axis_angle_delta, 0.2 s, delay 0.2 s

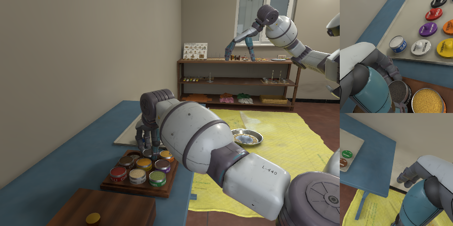R 591 -364 1117, 0 0 -100, 100 0 0, 119, tips 21 -14 152, 30 130 154, 6 130 155. L 805 342 845, 0 0 -100, -84 54 0, 45, tips 21 -25 153, 34 -89 155, 9 -90 154. Base. Camera 439 960 1265, 39 -85 -35, -91 -40 -2

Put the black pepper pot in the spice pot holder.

right position: 0.0 0.0 0.0
left position: 0.0 0.0 0.0; gripper: 5.0; thumb: 0.0 0.4 0.0; index: 0.0 -0.4 0.0; middle: 0.0 -0.4 0.0
base: 0.0 0.0 0.0
